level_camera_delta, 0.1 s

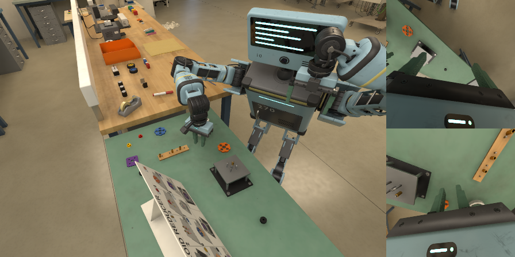R -5 685 652, -1 100 -1, -86 0 50, 26. L 367 445 584, 1 100 0, 82 -1 -57, 110. Base. Camera 809, -3 68 74, 100 5 0

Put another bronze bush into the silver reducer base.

R449518531500501500500 L500500500 B500500500
